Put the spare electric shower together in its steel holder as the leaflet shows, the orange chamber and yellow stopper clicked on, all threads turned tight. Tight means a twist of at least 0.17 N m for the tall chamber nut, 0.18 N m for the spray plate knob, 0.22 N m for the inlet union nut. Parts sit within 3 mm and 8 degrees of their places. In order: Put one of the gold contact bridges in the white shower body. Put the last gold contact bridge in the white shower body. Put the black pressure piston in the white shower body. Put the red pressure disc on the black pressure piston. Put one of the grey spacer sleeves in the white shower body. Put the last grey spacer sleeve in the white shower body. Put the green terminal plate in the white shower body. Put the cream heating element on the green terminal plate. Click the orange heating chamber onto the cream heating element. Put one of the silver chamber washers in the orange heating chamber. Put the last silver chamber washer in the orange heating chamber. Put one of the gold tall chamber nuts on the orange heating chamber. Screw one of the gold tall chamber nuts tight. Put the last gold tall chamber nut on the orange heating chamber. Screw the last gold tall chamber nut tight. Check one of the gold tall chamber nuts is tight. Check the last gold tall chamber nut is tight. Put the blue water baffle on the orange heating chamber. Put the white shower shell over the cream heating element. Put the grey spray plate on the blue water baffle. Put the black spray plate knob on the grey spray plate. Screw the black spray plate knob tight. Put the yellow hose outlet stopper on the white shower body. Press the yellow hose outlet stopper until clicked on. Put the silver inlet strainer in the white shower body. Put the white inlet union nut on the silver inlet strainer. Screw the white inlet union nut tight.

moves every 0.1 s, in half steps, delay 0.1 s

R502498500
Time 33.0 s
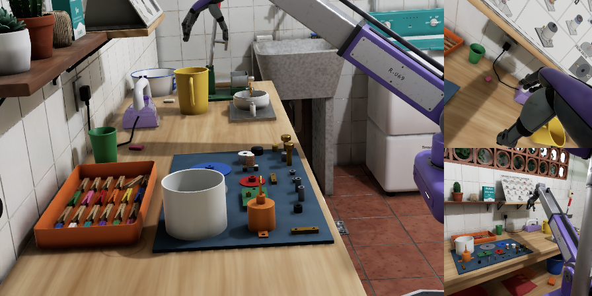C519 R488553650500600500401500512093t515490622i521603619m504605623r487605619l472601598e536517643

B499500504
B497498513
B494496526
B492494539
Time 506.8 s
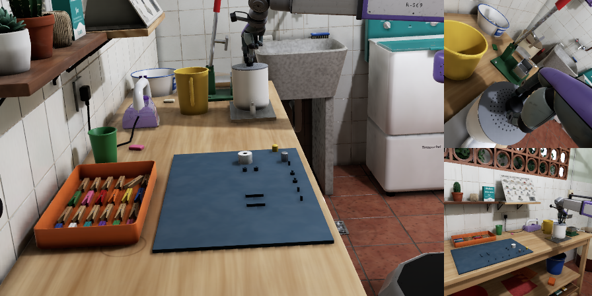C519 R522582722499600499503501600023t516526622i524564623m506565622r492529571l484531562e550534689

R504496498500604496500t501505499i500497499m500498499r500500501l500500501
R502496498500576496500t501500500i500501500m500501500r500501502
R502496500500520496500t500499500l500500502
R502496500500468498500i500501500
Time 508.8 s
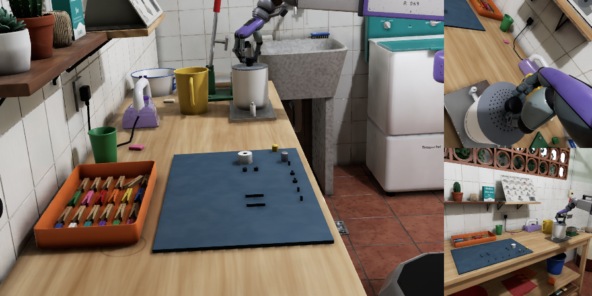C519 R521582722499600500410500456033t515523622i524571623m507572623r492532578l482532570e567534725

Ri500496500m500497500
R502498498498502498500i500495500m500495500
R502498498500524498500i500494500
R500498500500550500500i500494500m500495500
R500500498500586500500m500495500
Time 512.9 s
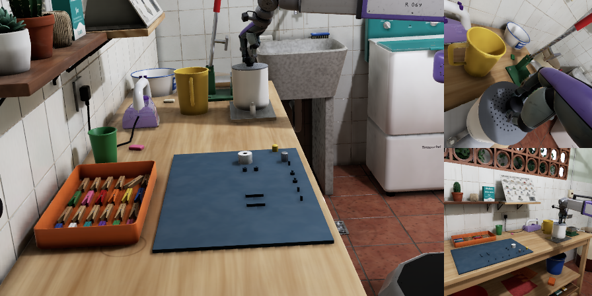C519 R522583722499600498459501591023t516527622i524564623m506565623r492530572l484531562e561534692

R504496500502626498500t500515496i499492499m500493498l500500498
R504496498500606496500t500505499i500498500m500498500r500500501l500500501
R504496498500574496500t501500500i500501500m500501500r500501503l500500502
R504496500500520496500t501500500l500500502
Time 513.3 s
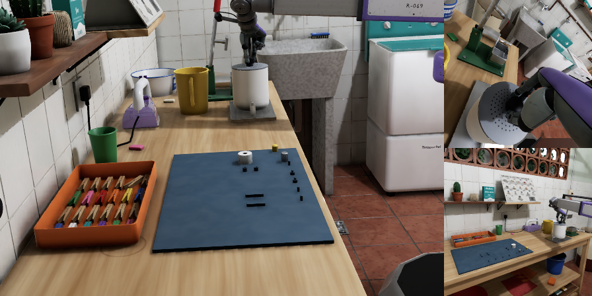C519 R522583722499600500545500589025t516526623i525564623m506566623r492529570l483530560e536534690

R502498500500466498500t501500500i499501500
R502498500498418500500t501500500i500501500m500501500
R500498500498388500500t500498500i500503500m500503500
R502498500500372500500t500497499i500504499m500503500
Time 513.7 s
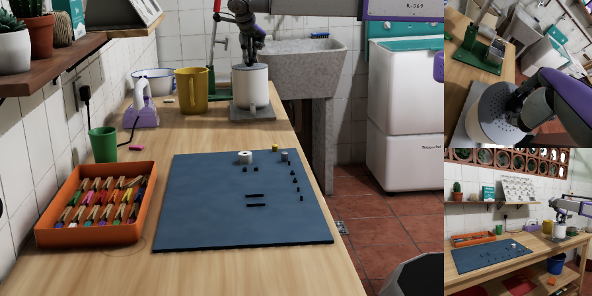C519 R522583722500600499520501598028t517524623i524566623m506567623r492530572l483530561e547534689

R500498498500368502500t499497499i500503500
R500498496500368502500t499499499i500503499m500501500r500500501l500501503
R500496498500370504500t499502500i500502500m500501500r500501504l500501506
R500496500500370504500t499502500m500501500r500501503l500500504
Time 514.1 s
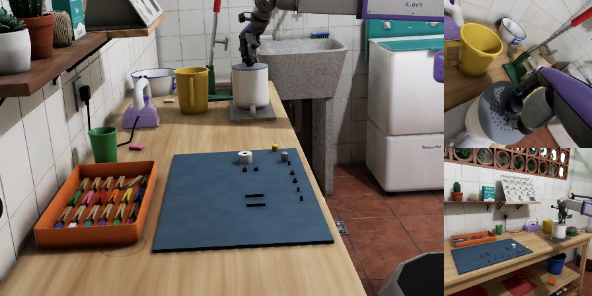C519 R522583722502600500437502578034t517521622i524570623m506570623r492530572l483531563e567534697

R500496500498370504500t499502500r500501503l499500502
R500496500498370504500t499501500r499501503l499500503
R500496498498374504500l499501505
R500494500498394504500
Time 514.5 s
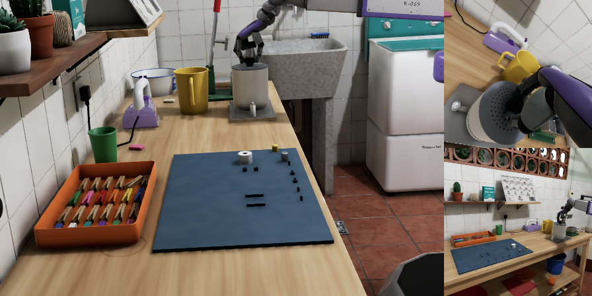C519 R522583722502600501400502502032t515523622i524571623m506571623r491531577l482531567e570534716

R500496500498420504500l500501502
R500496500498454502500
R500498498498480502500
hold
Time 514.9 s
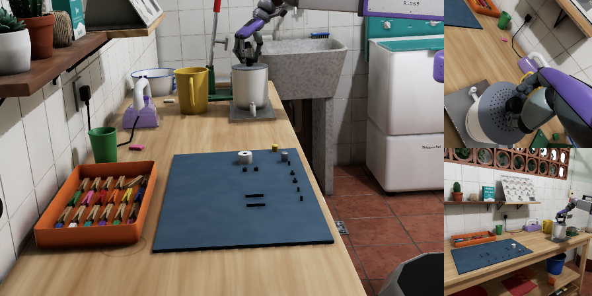C519 R522582722500600501410501456033t515523622i524571623m506571623r491532578l482532570e566534725

hold
R500498500
Ri500495500m500497500
Ri500494500m500495500
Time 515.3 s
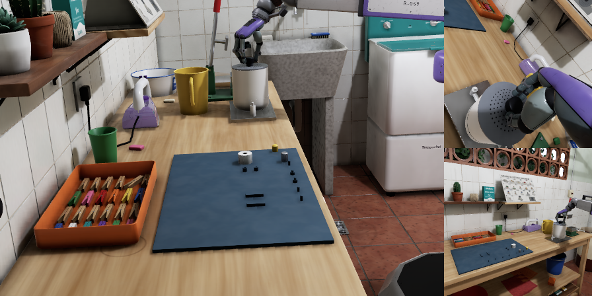C519 R521582722500600500410500456032t515523622i524570623m506570623r491532578l482532570e566534725

Ri500494500
Ri500494499m500495500
Ri500494499m500495500
Ri499499500m500495500
Rt500508499i499497500m500498499r500499499
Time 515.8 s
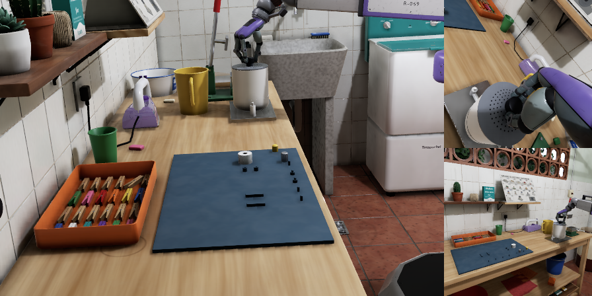C519 R521582722500600500410500456026t515523622i524564623m506564624r491532578l482532570e566534725

Rt501515496i498494498m500496497r501499496l501500497
Ri499493498m500495497l502499496
Rr500499496
R500496500500512500500t501514497i499492499m500493498r500499496l502500496
R500496500500536500500i499491499r500499496l501499496
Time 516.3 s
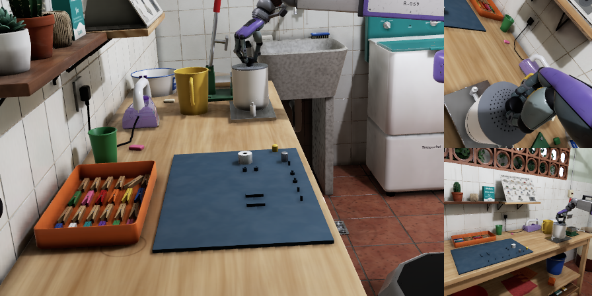C519 R521583722500600500410500456024t516525622i524564623m506564623r492530575l483531566e567534725

R502496500500568500500t501514496r500499496l501499496
R502498500502600498500t501515495m499493497r500499496l501499496
R502498500502620498500t502516495m499492497r500499496
R502498500502628500500t503518495i498491498m499491497r500499496l500500498
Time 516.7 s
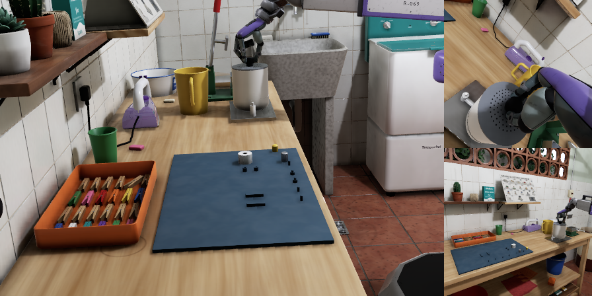C519 R521583722501600499400501506023t514525622i525563623m506564623r492529570l484530560e571534711

R504498502502630502500t503519494i498490497m500490496r500499496
R504496502504628500500r500500496l500501499
R504496500504630498500t504519494r500500496l500501499
R504496500502630498500l500501499
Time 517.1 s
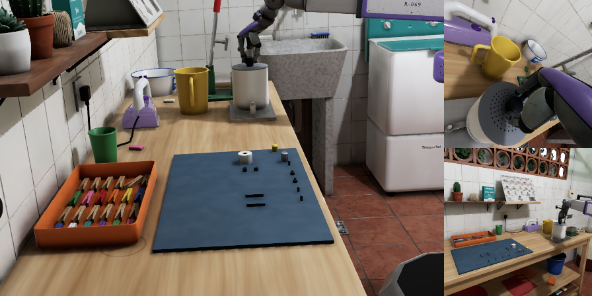C519 R521583722500600499440501580023t513525622i525562623m507565623r492528567l483530558e563534694

R506496501502632498500
R506496501502630498500
R506496499502618496500t508519494i497491498r500501498
R506496499500596496500
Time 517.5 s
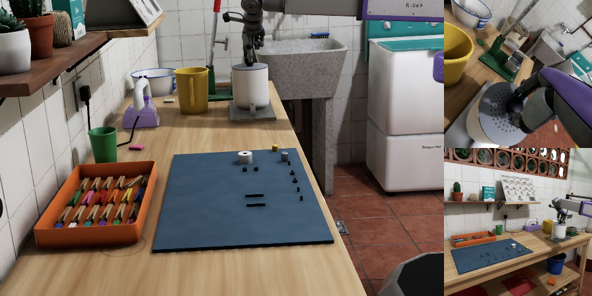C519 R522583723499600500523500597023t510526621i525562622m507565623r492528565l483531557e542534689

R506494499500562498500t512518494m499488495
hold
R500494500498508500500t513519494i498489497m499491497
hold
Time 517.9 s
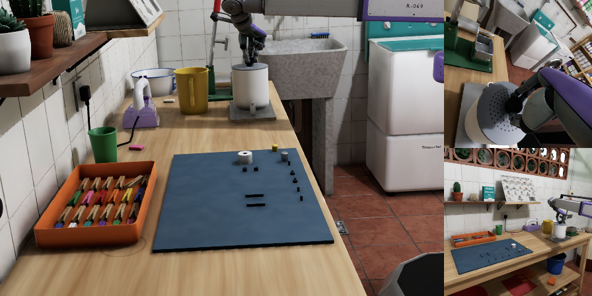C519 R522583722500600501556500583022t510526621i524563623m506563622r492529564l483531556e535534691

hold
R500494500500502500500t511515496i498492498m500493497
Rt503505499i499497499m500498499
Rt499500500i500501500m500501500r500499500
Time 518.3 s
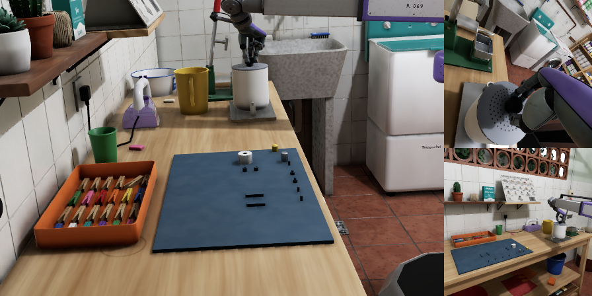C519 R522583722500600500557500582022t510526622i525563623m506563623r492529564l483531556e534534691

Rt500499500r500499500
Ri500501500m500501500r500500499
Rt501499500r500501500
R502498498t501498500i500503500m500502500
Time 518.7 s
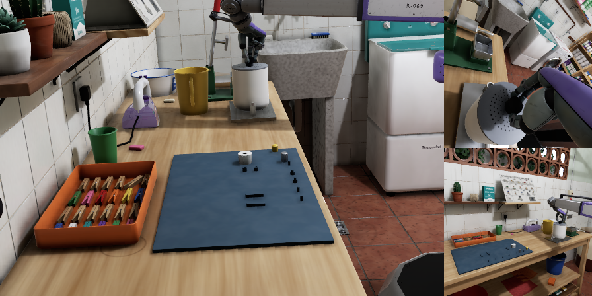C519 R522582722500600500557500582027t510524622i525565623m506566623r492529564l483531557e534534692

Rt501496499i500504500m500503499
Ri500503500m500503499r500500499
Rt502500500i499503500m500503500r499500503l500500502
R502498500500496500500t503503501r499499506l500500508
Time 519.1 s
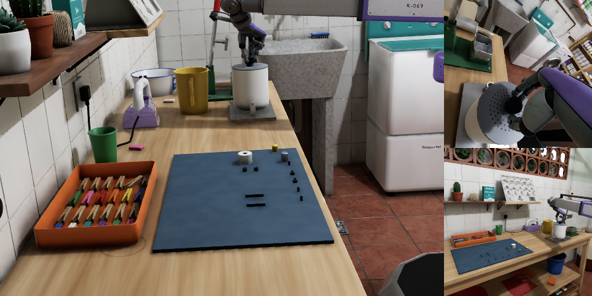C519 R522582722500600500557500582034t511520621i525569623m506569622r492529565l483531557e534534691

R502498500500476500500t503503501r499501510l500499508
R500498500500448500500t503502500m500501500l500501506
R500498500500414500500t502501500r500502505l500501503
R500498500500390500500l500502505
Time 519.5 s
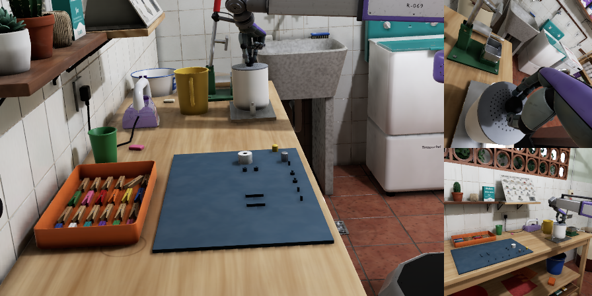C519 R522582722500600500537500593032t514523622i524571623m506571623r491530575l483531565e538534690

R502498500500374502500
R502498498500374502500
R502496498500394504500
R502496500502422504500l500500501
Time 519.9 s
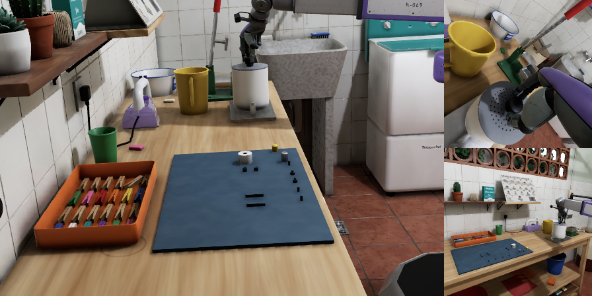C519 R522582722501600500451501587032t515523622i524571623m506571623r492531577l482532569e562534693

R500496500500456504500r499500500
R500498500500482502500l500500502
hold
R502498500t500501500l500500501
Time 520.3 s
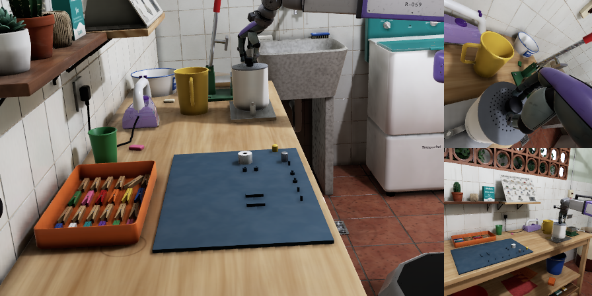C519 R522582722500600500435500576033t515523622i524571623m506571623r491531578l482532570e566534696

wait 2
Ri500498500m500499500
Ri500495500m500495500
hold
Ri500495500m500495500r501500500
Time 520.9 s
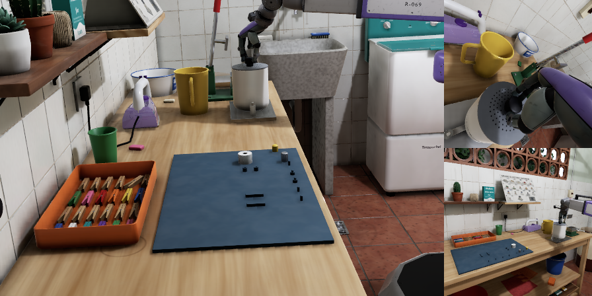C519 R522582722500600500435500576029t515523622i524567623m506567623r491531578l482532570e566534696

Ri500495500m500495500
Rt500506499i499497499m500498499
Rt501518495i498493498m500493497r500499497l501500498
Rt503528490i498487497m499488495r500499496l501499496
R502498500500502500500t504530488i498485495m499486494r500499496l502499496
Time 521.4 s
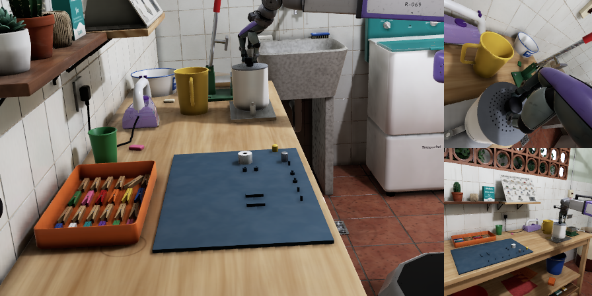C519 R522582722500600500435500576025t515525622i524565623m506565623r492531577l482532569e566534696

R502498500500510500500t504530488i498484496m499485494r500499496l502500496
R502496500500522500500t504530488m500485494r500499496l502500496
R502496500500536500500r500499496l501499496
R502496500500548500500r500499496l500499496
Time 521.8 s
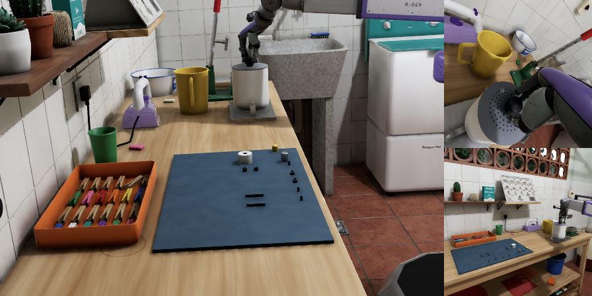C519 R522582722500600500443500582023t514526622i525563623m506564622r492529572l484531563e564534694

R502496500500552498500r500499496l500499497
R504496500500554498500t508530488r500499496l500500497
R504496500500554498500t510530488r500499496
R504496500500554500500
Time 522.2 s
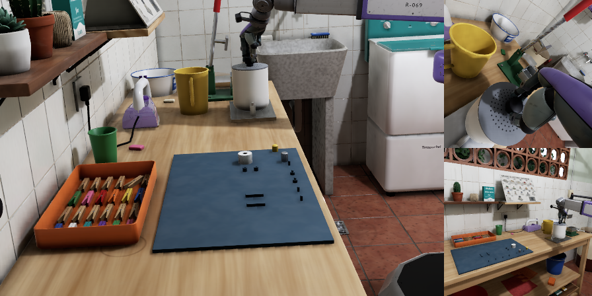C519 R522583722500600500474500597022t509527621i525563623m507564623r492528568l484530559e556534690

R504496500500544500500t514530488i496485495r500500497l500501499
R504494500500534500500
R502494498500518498500t517530487r500501497
hold
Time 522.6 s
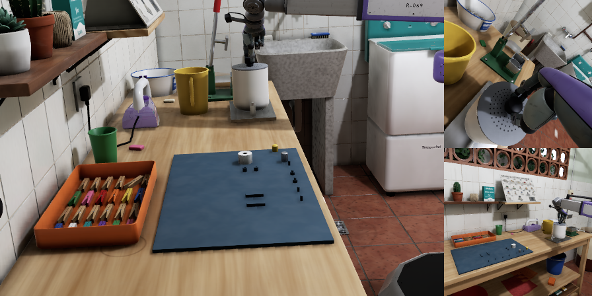C519 R522583723499600500501500600020t507527621i525562623m507563623r492528566l483531557e550534688

hold
Rt519530487i496484495m498485493r500500498
hold
hold
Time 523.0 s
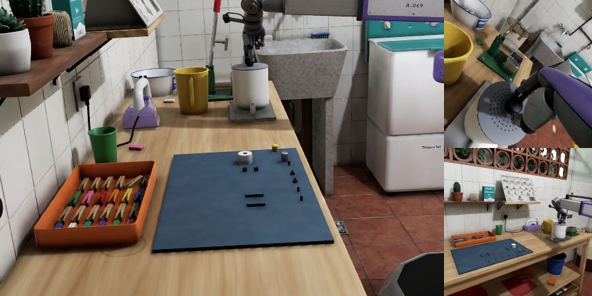C519 R522583723500600500501500600021t508528621i524563623m506563622r492528564l483531557e550534688

Rt515523492i498487497m500489496
Rt505508498i499496499m501497499r500500499
Rt499500500i500500499m501500500r500500501
Rt500499500i499500500m500501500r500500501
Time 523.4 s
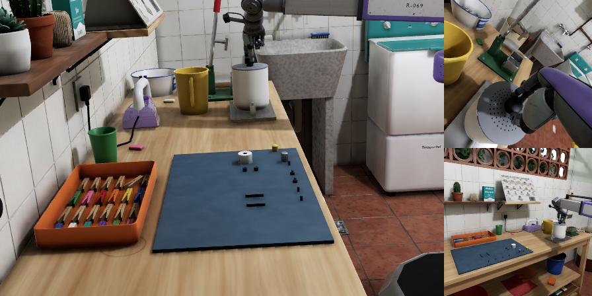C519 R522583722500600500501500600022t508527621i524564623m506564623r492528564l483531557e550534688

Ri500501500r499500500
Rt501500500m500501500r500500499
R502498500500502500500t501498499i500502499m500503499
Rt504495499i500506499m500507499r500500503l500500503
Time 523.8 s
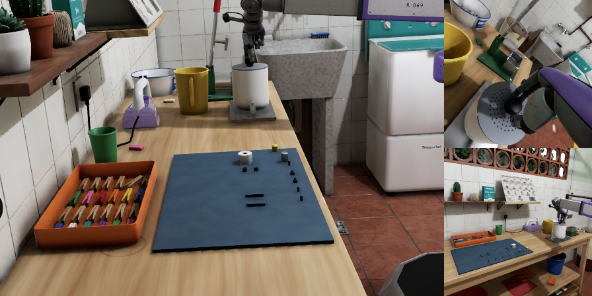C519 R522582722500600500502500600026t507525622i524566623m506566623r492528565l483531557e549534688

Rt507493500i500510500m500509500r499501506l500500504
Rt506496501i500507501r499500506l499500509
Rr499502508l500500505
Rt501501501l500501507
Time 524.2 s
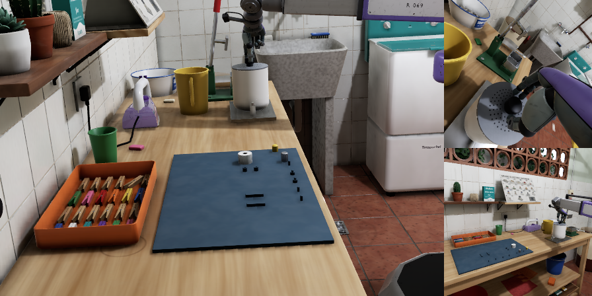C519 R522582723500600500503500600041t514519622i524575623m506575623r492529571l482531563e549534688

Rt501501500r500502505l500501506
Rl500501502
Rl500501502
Rl500501502
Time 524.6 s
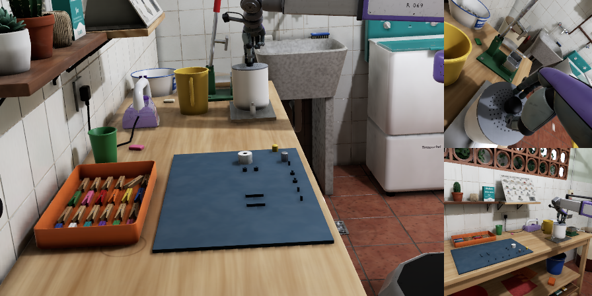C519 R522582723500600500503500600040t515520622i524575623m506575623r492531578l482532569e549534688

R500494498
R500486500
R502480500l500500501
R502478500
R502482498
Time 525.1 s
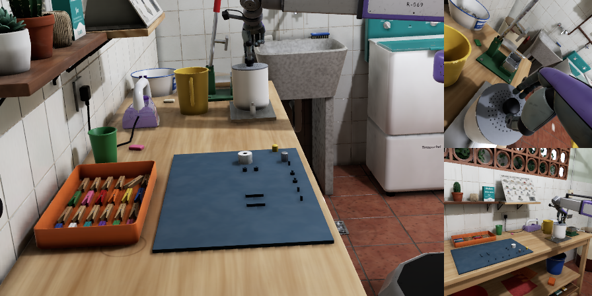C519 R522579723500600500503500600040t515520622i524575623m506575623r492531578l482532570e549531689

hold
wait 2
Ri499501500m500499500
Rt500493502i498509500m500491497
Rt500483502i495519498m499482491
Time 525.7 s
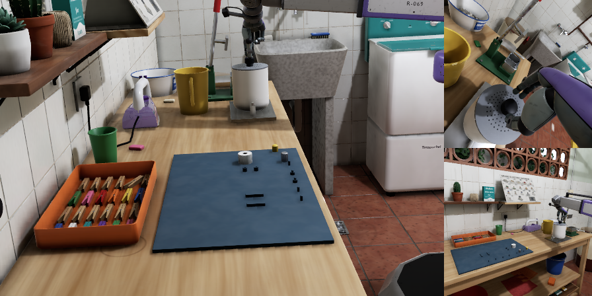C519 R522578722500600500503500600041t515520622i524576623m506575623r492531578l482532570e549530688

Rt500475501i495524496m500468475
Rt500478498i494519495m500474472
Rm501483479
Rm501493490
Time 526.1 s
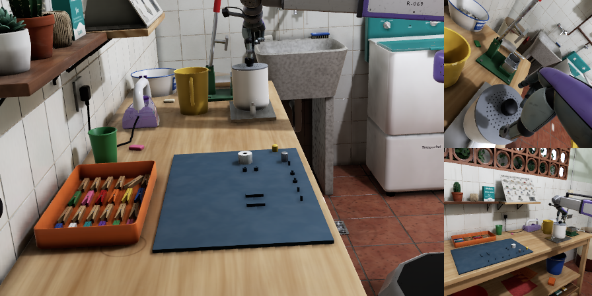C519 R522578722500600500503500600063t515494623i517601619m505542596r492531578l482532570e549530688

Rt500498500m501496493
hold
R500488498500498500500t500505500i499497501
R501472494500496500500t500509500i499494502
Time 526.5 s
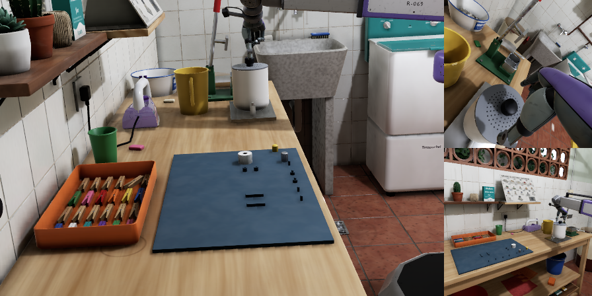C519 R522578722500600500503500600064t515490622i516603619m507536587r492531578l482532570e549530688

R504466478500488500500t500511500i499491503
R507472458502476498500t500511500i500490503
R508486445504466498500t500511500i500490502
R509502437506462499500t500511500i500490502
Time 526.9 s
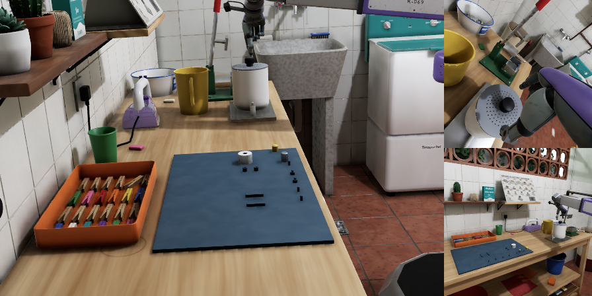C519 R522573717501600501491499600046t515504622i515593622m507536587r492531578l482532570e553526682

R509512433506460499500t500509500i500490501
R509520433506460499500t500506500i500490501
R507522432506460499500t500504500i500490500
R510524431504460498500t500504500i500489500
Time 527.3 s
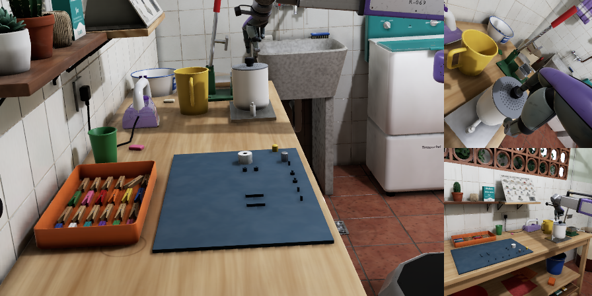C519 R524576704501600506465495593029t515514622i515580623m507536587r492531578l482532570e562530671

R509524433504460496500t500505500
R509526433504460496500t500507500i500495500
R509524435506460499500t500507500
R509524433504460498500t500498499i500496499
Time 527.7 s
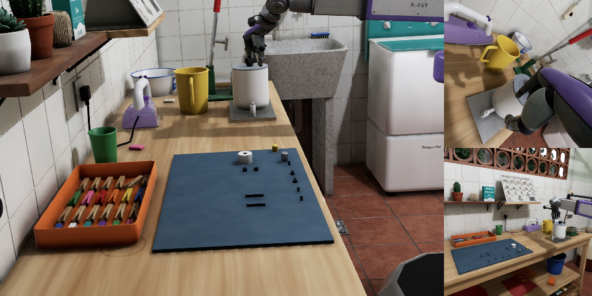C519 R525581691501599511441492580018t515521622i515570623m507536587r492531578l482532570e570535662

R509524433504460498500t501509497i502486498m500499497r500500497l501500498
R509526433504460498500t500502500i500501500m499500500r499500500l500500501
R509524435504460498500t500504500i500499500r500500499l500500501
R509524435504460498500t501513497i501490498m500499497r500499497l501500498
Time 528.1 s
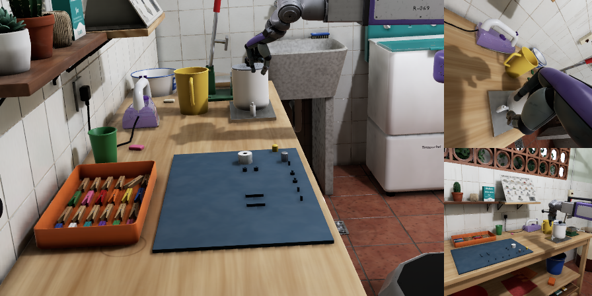C519 R526586678499599515421490560010t515526621i516565622m506536586r491531578l482532570e577540655

R509524435504460498500t500500501i499504500m500500501r500501500l500500501
R509526433504460498500r500500501
R509524435504460498500m500501502
R509526435504460496500
